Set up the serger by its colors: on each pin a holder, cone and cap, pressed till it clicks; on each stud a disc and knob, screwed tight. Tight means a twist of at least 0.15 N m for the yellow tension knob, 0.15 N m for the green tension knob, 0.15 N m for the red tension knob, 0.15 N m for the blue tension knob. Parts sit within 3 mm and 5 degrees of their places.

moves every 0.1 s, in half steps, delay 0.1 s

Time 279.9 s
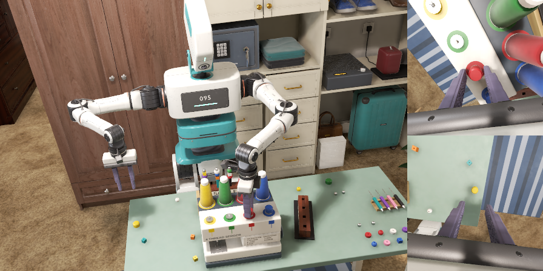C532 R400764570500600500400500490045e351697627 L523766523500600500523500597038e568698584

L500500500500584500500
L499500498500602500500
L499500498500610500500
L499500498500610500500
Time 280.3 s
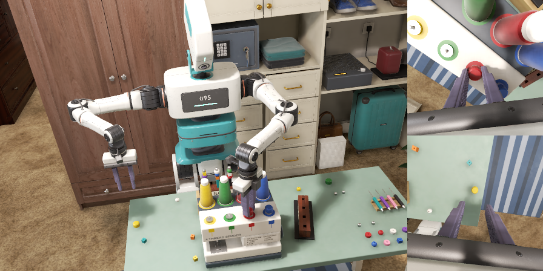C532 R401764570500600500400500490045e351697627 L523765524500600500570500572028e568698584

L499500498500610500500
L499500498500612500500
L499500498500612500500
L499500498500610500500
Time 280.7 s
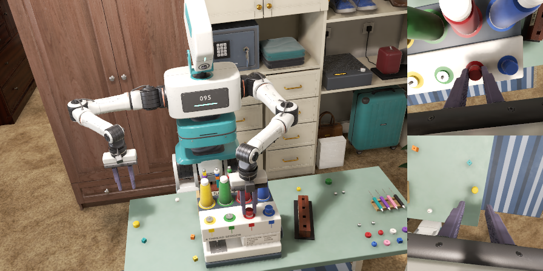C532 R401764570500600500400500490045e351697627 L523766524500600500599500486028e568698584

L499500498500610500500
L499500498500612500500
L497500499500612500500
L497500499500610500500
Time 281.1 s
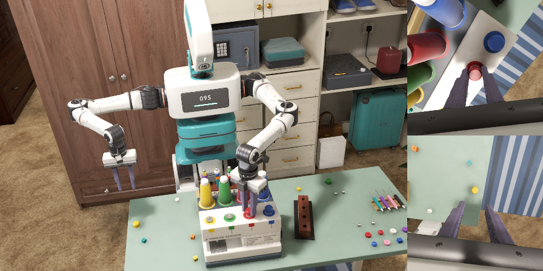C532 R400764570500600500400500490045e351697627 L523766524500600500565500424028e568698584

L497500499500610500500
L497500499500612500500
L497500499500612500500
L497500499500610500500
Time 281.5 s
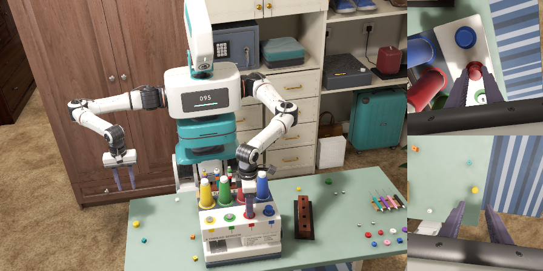C532 R401764570500600500400500490045e351697627 L523766523500600500487500401028e568698584

L497500499500610500500
L497500499500612500500
L498500501500612500500
L498500501500608500500
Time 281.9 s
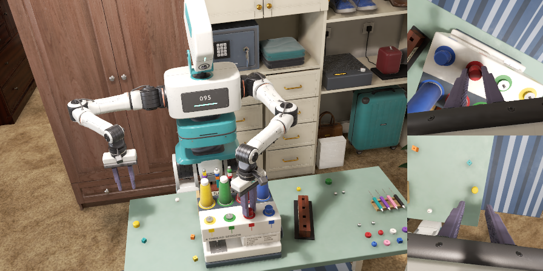C532 R401764570500600500400500490045e351697627 L523766523500600500412501452028e567699584

L498500501500594500500
L498500501500576500500
L498500501500544500500
hold
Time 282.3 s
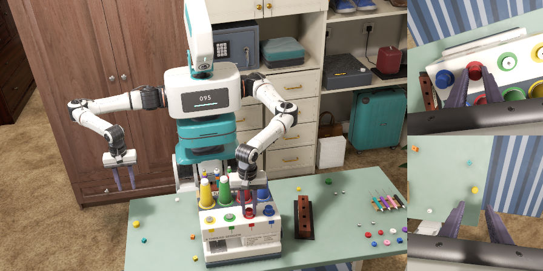C532 R401764570500600500400500490045e351697627 L523766523500600500401500514028e568699584

L498500501500502500500
hold
L498500501500494500510
L498500501500470500500
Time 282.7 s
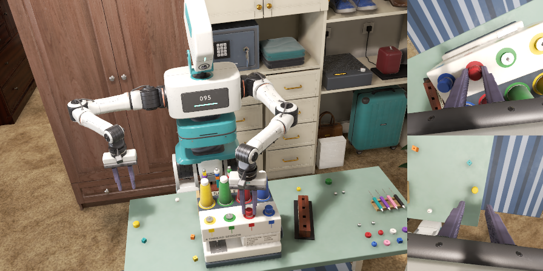C532 R401764570500600500400500490045e351697627 L523766523500600500401500516028e568699584

L498500501500440500500
L498500501500414500500
L500500500500396500500
L502500499500390500500
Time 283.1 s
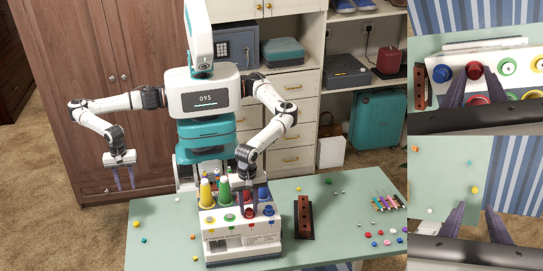C532 R400764570500600500400500490045e351697627 L523766523500600500403500477038e567699584

L502500499500388500500
L500500500500388500500
L500500500498390501500
L500500500498390501500
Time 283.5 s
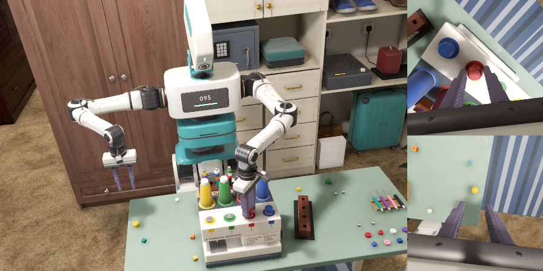C532 R400764570500600500400500490045e351697627 L523766523501600500452501412038e567699584

L500500500500390500500
L500500500500388500500
L500500500500388500500
L500500500500390500500
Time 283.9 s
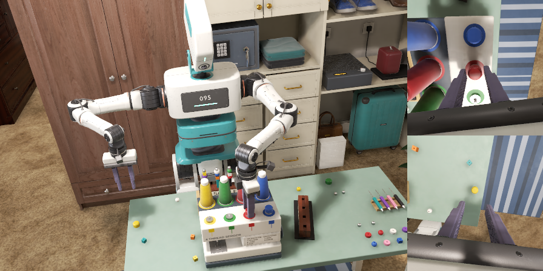C532 R400764570500600500400500490045e351697627 L523766523500600500533500406038e567699584

L500500500498390501500
L500500500498390501500
L500500500500390500500
L500500500500388500500
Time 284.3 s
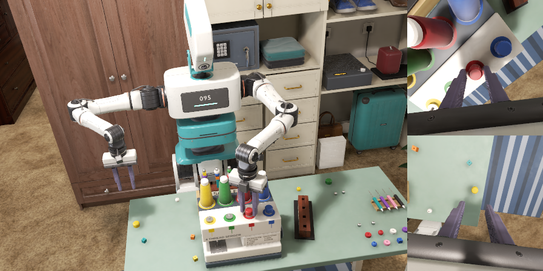C532 R400764570500600500400500490045e351697627 L523766523500600500592500461038e568699584

L500500500500388500500
L500500500500390500500
Re501500502 L500500500500390500500e500492500
L500500500500390500500
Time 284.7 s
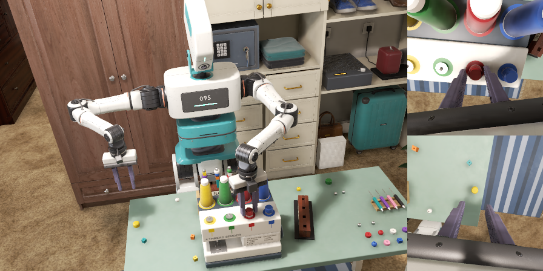C532 R400764570500600500400500490045e351697627 L523766523500600500586500551038e568699584

L500498500500392500500
L502500499500404500500
L502500499500430500482
L500500500500488500500
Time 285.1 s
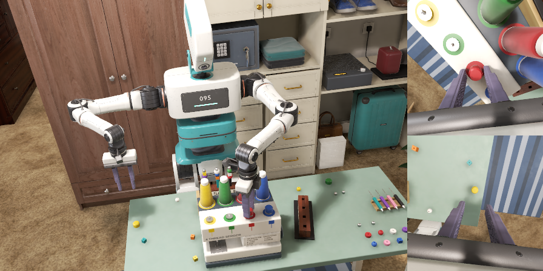C532 R400764570500600500400500490045e351697627 L523766523500600500535500594038e568698584

L500500500500548500500
L500500500500586500500
L500500500500604500500
L499500498500610500500
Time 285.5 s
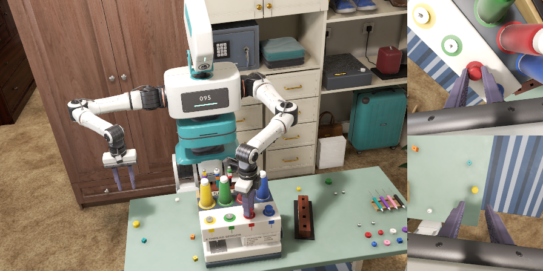C532 R400764570500600500400500490045e351697627 L523766524500600500554500584028e568698584

L499500498500612500500
L499500498500612500490
L499500498500612500500
L499500498498610501500
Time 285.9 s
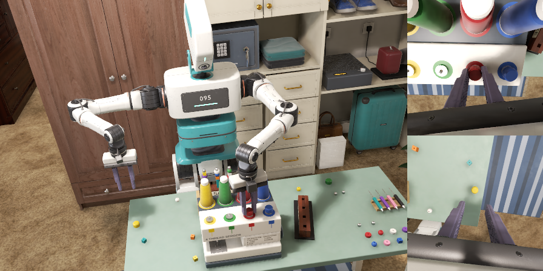C532 R401764570500600500400500490045e351697627 L523766524500600500600500506028e568699584

L499500498498610501500
L499500498500612500500
L499500498500608500500
L496500498500596500500
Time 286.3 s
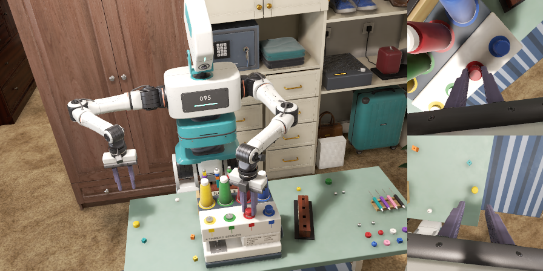C532 R401764570500600500400500490045e351697627 L523766524500600500578500438028e568699584

L497500499500582500500
L497500499500570500500
L497500499501560502500
L497500499501556502500
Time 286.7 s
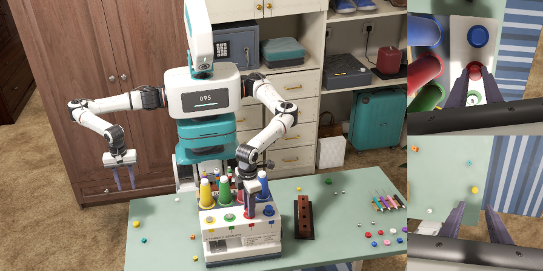C532 R401764570500600500400500490045e351697627 L523766523501600500521500402028e567699584

L497500499500556500500
L499500498500558500500
L499500498500558500500
L500500500500558500500
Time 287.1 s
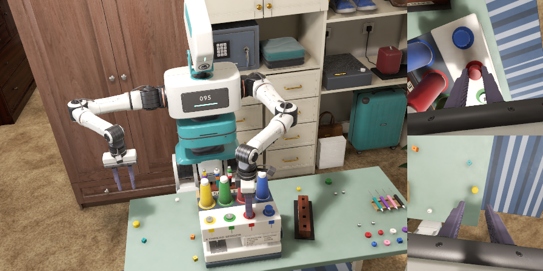C532 R400764570500600500400500490045e351697627 L523766523500600501480501402028e567699584

L502500499500554500500
L502500499500536500500
hold
hold
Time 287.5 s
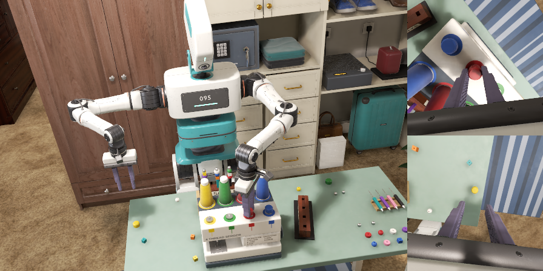C532 R400764570500600500400500490045e351697627 L523766524500600500451501413028e567699584

L499500498500524500500
L499500498500546500500
L499500498500554500500
L501500497500550500500
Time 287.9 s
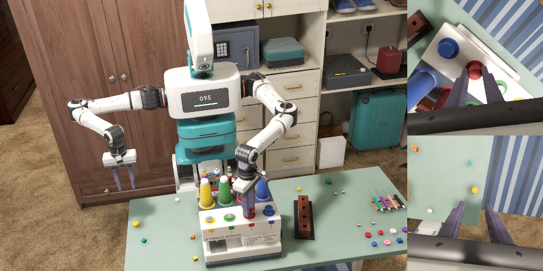C532 R400764570500600500400500490045e351697627 L523766524500600500437501422028e567699584

L501500497500532500500
hold
hold
L499500498498502501511
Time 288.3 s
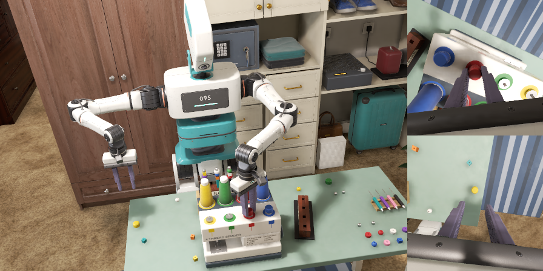C532 R400764570500600500400500490045e351697627 L523766523501600501421501438027e567699584

hold
hold
hold
hold
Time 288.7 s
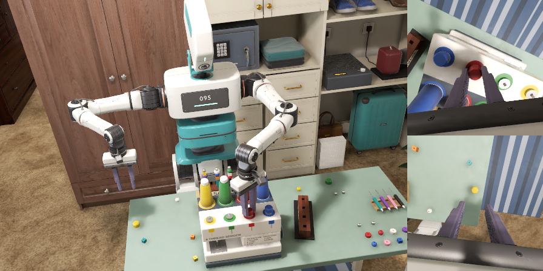C532 R400764570500600500400500490045e351697627 L523766523500600500421500439037e567699584

hold
L501496502
L501474502
L500446500
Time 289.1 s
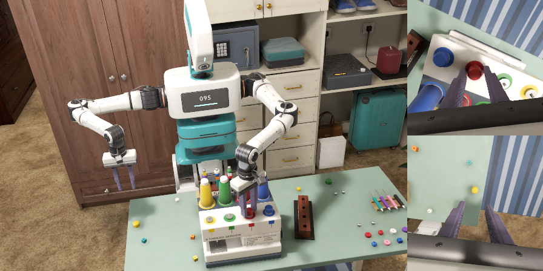C532 R400764570500600500400500490045e351697627 L523765523500600500421500439038e568699584

L500418500
L502400503
L512394511
L523398521
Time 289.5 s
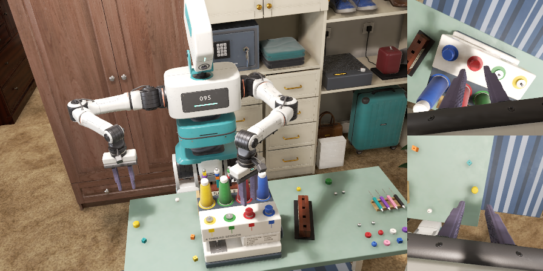C532 R400764570500600500400500490045e351697627 L524746524500600500421500439038e568688585

L543422539502498499500
L561450556502492499507
L571486564501474502500
L572516566501454502500
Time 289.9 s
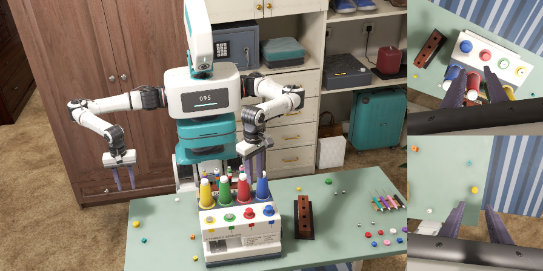C532 R400764570500600500400500490045e351697627 L534731533500600499424500435038e582683592

L572538566503446501500
L568548563502444499500
L567554562502444499500e576524561
L567554562503444501500e568520563
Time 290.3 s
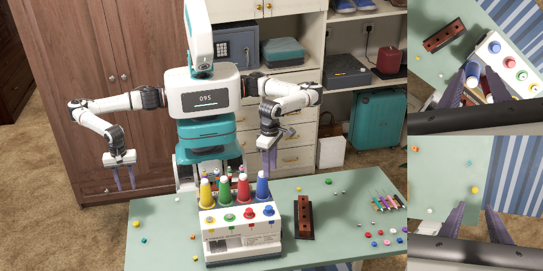C532 R400764570500600500400500490045e351697627 L547738546500600499451499413045e596687601

L566554560501444502500
L566554560501446502500
L567552562502446499500
L566552560502444499500
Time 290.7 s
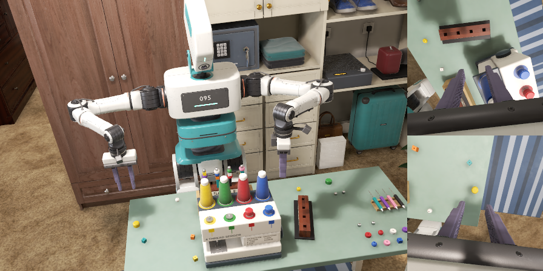C532 R400764570500600500400500490045e351697627 L562750559500600499491499400045e611693616

L564552561500444500500
L567552562500446500500
L566552560501446502500
L566552560503446501500
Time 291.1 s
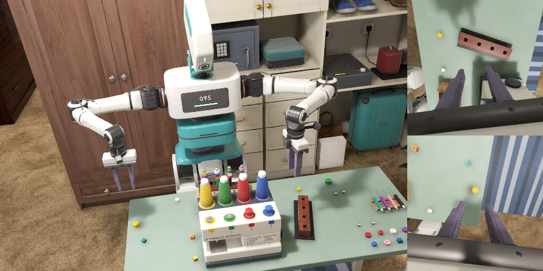C532 R400764570500600500400500490045e351697627 L578762574500600499537499407045e622699639

L566552560502446499500
L566552560500444500500
L566550560500444500500
L566550560500446500500
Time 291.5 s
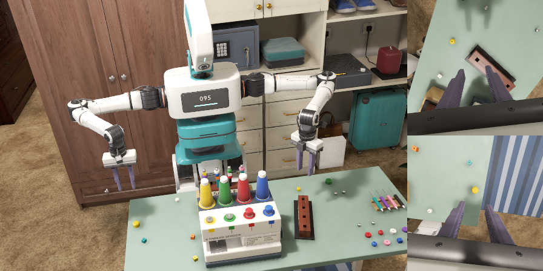C532 R400764570500600500400500490045e351697627 L591773586500600500568500427045e624700654

L566552560500446500500
L566552560502446499500
L566552560502446499500
L566554560499446498500e490496559
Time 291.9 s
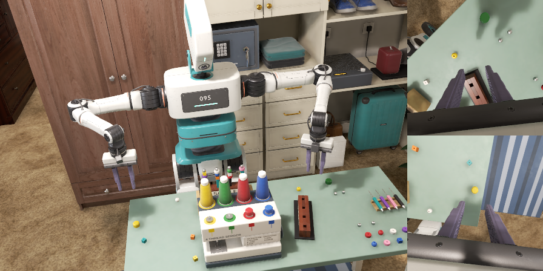C532 R400764570500600500400500490045e351697627 L605784599500600500592500461045e623699670

L565558558499446498500e490500551
L561560556500446500500
L559564553500446500500
L551568548500446500500
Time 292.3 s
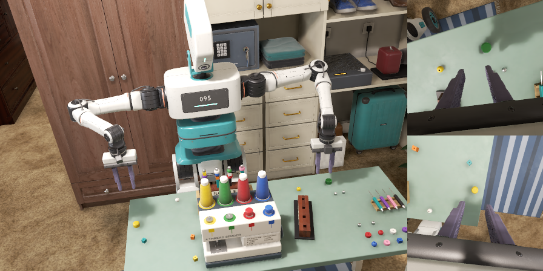C532 R400764570500600500400500490045e351698627 L619796612500600500600500502045e621699681

L536566531500458500500
L520558516499472498500
L506534506
hold
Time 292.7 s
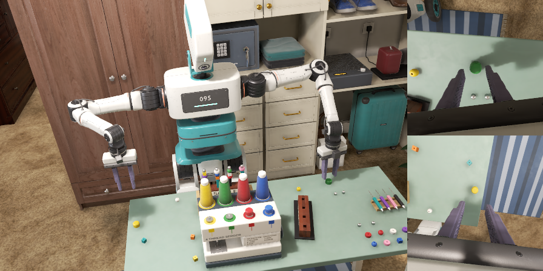C532 R401764570500600500400500490045e351698627 L627811620500600500594500533045e621698680

L500500500500500500500
hold
hold
L499510498
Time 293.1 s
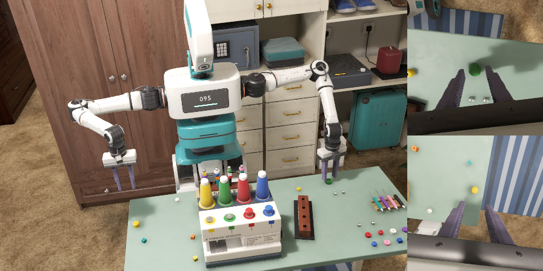C532 R400764570500600500400500490045e351698627 L627812620500600500594500535045e621698679

L499522498
L499528498
L500526500
L500514500
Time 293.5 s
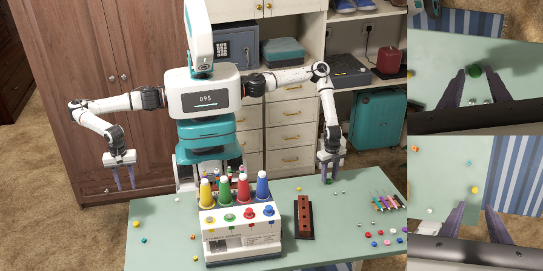C532 R400764570500600500400500490045e351698627 L627816620500600500594500534045e622699676

L500504500
hold
L500500500500500500474
hold
hold
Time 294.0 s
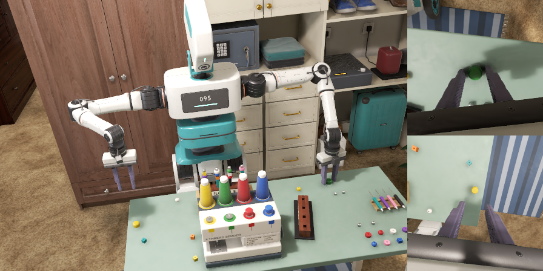C532 R400764570500600500400500490045e351698627 L627818620500600500594500535045e622700675

hold
hold
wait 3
L500474500500498500500
L500444500500494500500
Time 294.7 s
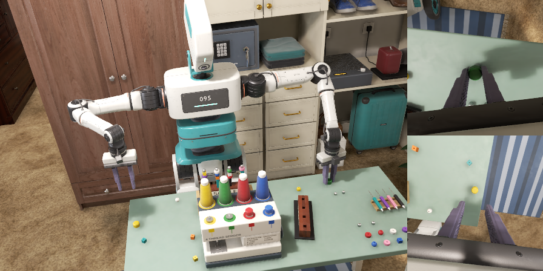C532 R400764570500600500400500490045e351698627 L627817620500600500594500535028e622699677

L500416500500486500500e486492553
L499398498500480500500e481496557
L500390500501478502500e482498549
L498390501503478501500
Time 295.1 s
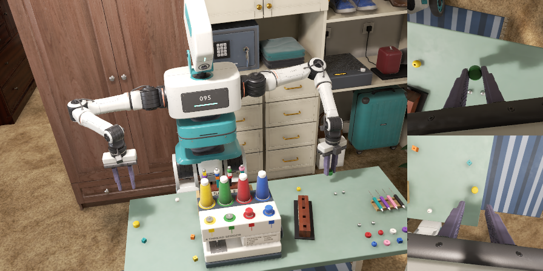C532 R400764570500600500400500490045e351697627 L627801619500600499590500543028e619698686

L493392497503478501500
L487392491501478502500
L478394483500478500500e499504498
L467400474500478500500e507510481
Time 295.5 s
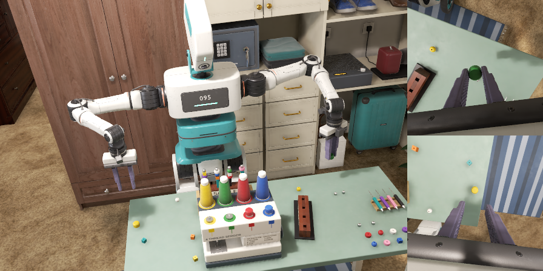C532 R400764570500600500400500490045e351697627 L625774618500600499581500559028e616697693

L454410461501476502500
L441420452501476502500
L430434445501478502500
L422448440501478502500
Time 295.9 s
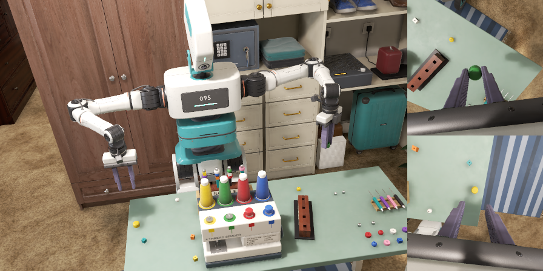C532 R400764570499600500400499490045e351697627 L617757611501600500571500571028e619698686

L419462435501478502500
L416472435500478500500
L415478433500478500500
L414480431498478501500
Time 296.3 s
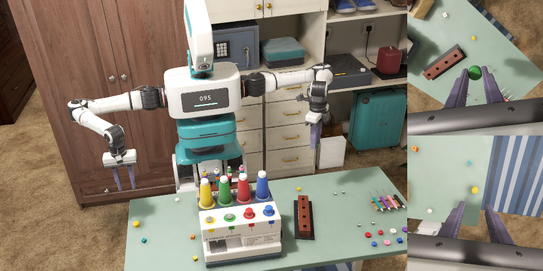C532 R400764570499600500400499490045e351697627 L597747596501600500556499583028e624698660

L414482431499476503500
L415482433498476501500e480492390
L415480433500478500500e473486394
L415480433498478501500
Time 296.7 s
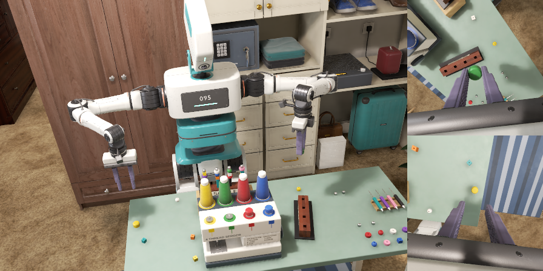C532 R401764570499600500400499490045e351697627 L581744583500600500543499590028e622698641

L413480434498478501500
L412480432498478501500e447472405
L414482431498478501500e440464412
L415480433498478501500e438458424
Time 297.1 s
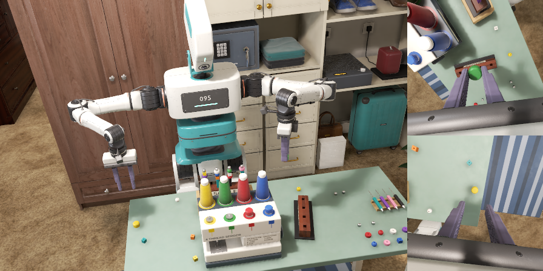C532 R401764570499600500400499490045e351698627 L560739566500600501525499597028e609691614

L416480435498478501500e432458429
L415480433498478501500e424466432
L415482433498478501500e416474435
L415482433498478501500
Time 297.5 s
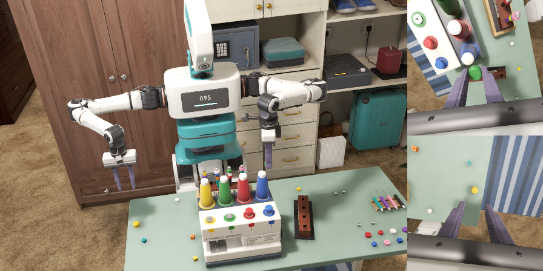C532 R400764570499600500400499490045e351697627 L541734551500600501509499600028e592683598

L415484433498478501500
L414488431498478501500
L416500430497478499500
L418516434497478499500
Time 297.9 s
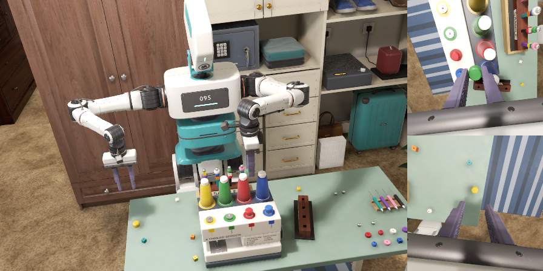C532 R400764570499600500400499490045e351697627 L525731538500600501494499600028e576681589

L425542441498478501500
L436566448498478501500
L456588459498478501500
L474600474497478499500
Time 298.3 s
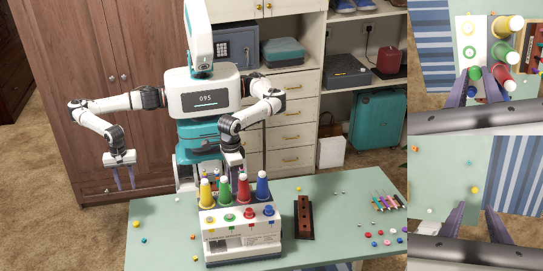C532 R400764570499600500400499490045e351697627 L508739525500600501477499597028e554684583

L488590489498484501500
L498570497498492501500
L502538499
L500512500
